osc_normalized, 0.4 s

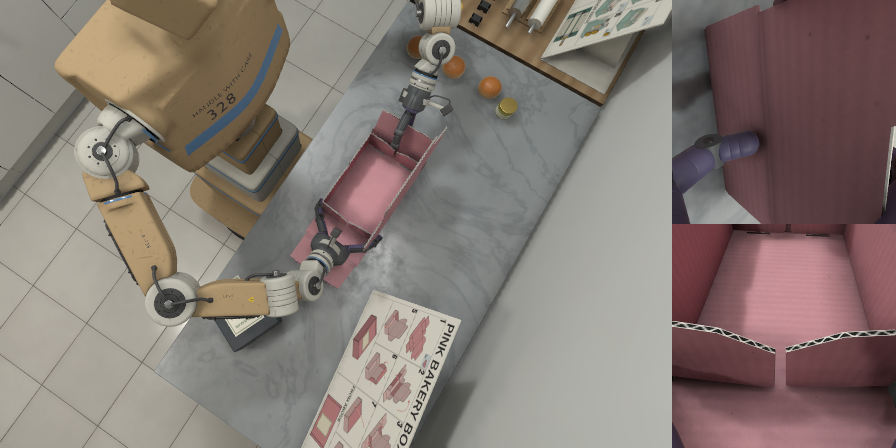R 449 -82 15, 0 85 -53, 100 0 -1, 126, tips 0 -86 138, 0 82 140. L 450 118 77, 15 -80 -58, -1 -59 81, 32, tips 0 25 130, 0 -24 130. Base. Camera 533 -279 1068, -10 16 -98, 84 55 0

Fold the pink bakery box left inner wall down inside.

[-0.001, 0.002, 0.001, 0.000, 0.000, 0.000, -1.00, 0.000, 0.000, 0.000, 0.000, 0.000, 0.000, 0.009, -0.082, -0.112, 0.517, -0.131, 0.111, 0.70, 0.000, -0.018, -0.006, 0.000, 0.008, -0.009, 0.000, 0.000, 0.000]
